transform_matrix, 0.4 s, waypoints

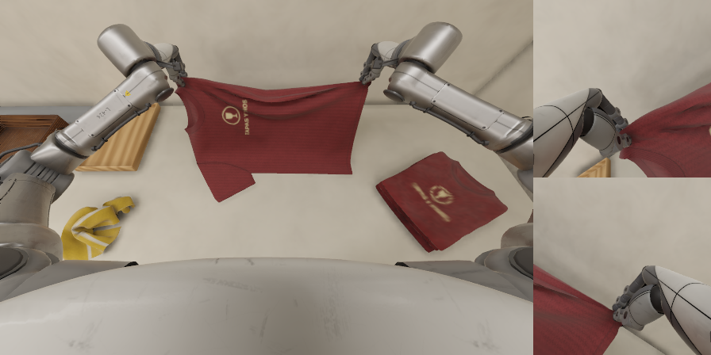R 710 -320 295, 28 0 -96, 96 0 28, 0, tips 17 40 135, 25 53 135, 8 52 136, -11 51 132. L 708 275 291, 28 0 -96, -96 0 -28, 0, tips 16 -37 134, 25 -53 135, 7 -53 137, -11 -51 132. Base. Head 0 60. Camera 122 0 674, 49 0 -87, 0 -100 0
right matrix: -0.006 0.959 0.284 0.710 1.000 0.005 0.004 -0.320 0.003 0.284 -0.959 0.295; gripper: 0.000; thumb: 0.017 0.040 0.135; index: 0.025 0.053 0.135; middle: 0.008 0.052 0.136; ring: -0.011 0.051 0.132
left matrix: 0.003 -0.959 0.283 0.708 -1.000 -0.003 0.001 0.275 0.000 -0.283 -0.959 0.291; gripper: 0.000; thumb: 0.016 -0.037 0.134; index: 0.025 -0.053 0.135; middle: 0.007 -0.053 0.137; ring: -0.011 -0.051 0.132
base: 0.000 0.000 0.000
head: 0.001 1.052

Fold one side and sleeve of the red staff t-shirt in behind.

right matrix: -0.006 0.939 0.343 0.726 1.000 0.005 0.005 -0.321 0.003 0.343 -0.939 0.338; thumb: 0.022 0.077 0.116; index: 0.019 0.033 0.125; middle: 0.005 0.040 0.129; ring: -0.011 0.052 0.132
left matrix: 0.002 -0.939 0.343 0.725 -1.000 -0.002 0.001 0.278 -0.001 -0.343 -0.939 0.334; thumb: 0.018 -0.059 0.126; index: 0.022 -0.042 0.131; middle: 0.006 -0.045 0.132; ring: -0.011 -0.052 0.131
head: 0.000 1.052
